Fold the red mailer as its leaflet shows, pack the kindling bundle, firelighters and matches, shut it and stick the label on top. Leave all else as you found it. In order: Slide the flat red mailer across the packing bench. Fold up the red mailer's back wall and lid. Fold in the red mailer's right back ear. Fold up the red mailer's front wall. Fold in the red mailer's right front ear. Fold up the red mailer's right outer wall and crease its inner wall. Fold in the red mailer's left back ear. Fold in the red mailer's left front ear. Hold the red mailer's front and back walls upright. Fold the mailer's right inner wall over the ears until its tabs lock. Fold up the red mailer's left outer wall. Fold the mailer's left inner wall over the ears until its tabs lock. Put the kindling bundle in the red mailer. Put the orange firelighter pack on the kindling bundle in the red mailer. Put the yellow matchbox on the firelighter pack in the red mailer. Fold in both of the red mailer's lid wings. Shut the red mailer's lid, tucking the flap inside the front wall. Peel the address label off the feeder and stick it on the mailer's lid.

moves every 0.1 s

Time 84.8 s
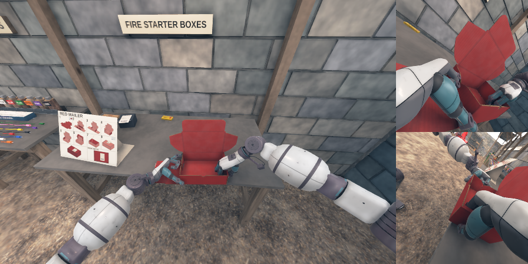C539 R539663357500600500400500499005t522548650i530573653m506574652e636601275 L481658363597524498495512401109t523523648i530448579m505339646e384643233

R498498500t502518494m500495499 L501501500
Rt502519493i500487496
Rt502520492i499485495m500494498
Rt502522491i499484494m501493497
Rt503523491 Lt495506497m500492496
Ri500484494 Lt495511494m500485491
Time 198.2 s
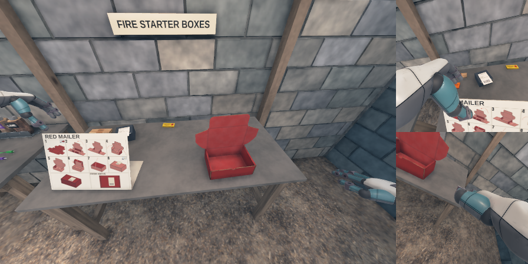C539 R651629306499600500502500600050t577612585i538677620m506689625e670520181 L336580369531594513539500408090t521498653i530387654m506387654e337579233

B506541484
Rt500499500 B506541483
Rt502500501 B506541483
B506541483
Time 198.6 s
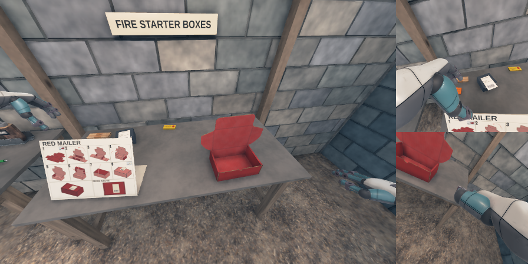C539 R651629306500600500502500600051t576612585i538677620m506689625e670520181 L336580369531594513539500408090t521498653i530387654m506387654e337579233

Rt498500500 B506541483
B506541483
Rt498500499 B506541483
Rt501500500 B505541483
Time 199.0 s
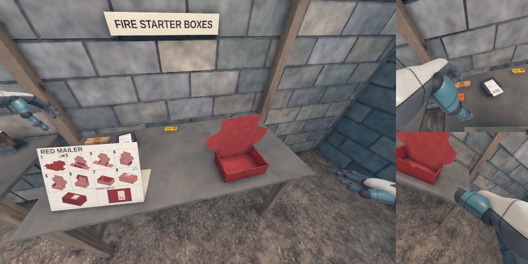C539 R651629306500600500502500600051t574612584i538677620m506689625e670520181 L336580369531594513539500408090t521498653i530387654m506387654e337579233

Rt503500500 B505540483
Rt504500501 B506540484
B506539484
Rt498500500 B505538484
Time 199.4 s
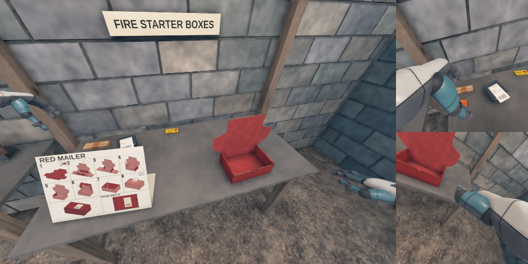C539 R651629306500600500502500600051t578612585i538677620m506689625e670520181 L336580369532594513539500408090t521498653i530387654m506387654e337579233

B505537485
B505536485
Rt500500499 B505535485
Rt502500500 B505534486
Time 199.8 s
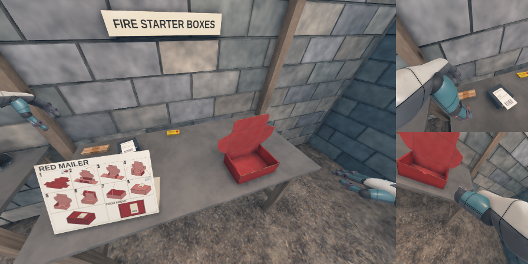C539 R651629306500600500502500600051t575612584i538677620m506689625e670520181 L336580369532594513539500408090t521498653i530387654m506387654e337579233

B505533487
Rt499500500 B504532487
Rt497500500 B504530487
Rt498500500 B504529488
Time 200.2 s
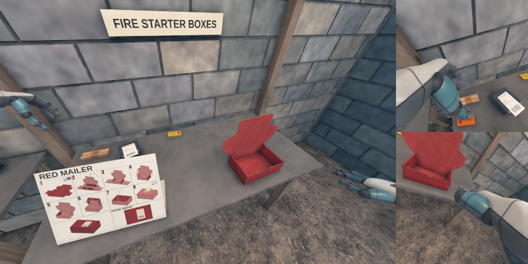C539 R651629306500600500502500600050t574612584i538677620m506689625e670520181 L336581369532594513539500408090t521498653i530387654m506387654e337579233

Rt501500500 B504527489
Rt503500500 B504526490
Rt504500501 B503524490
B503522491
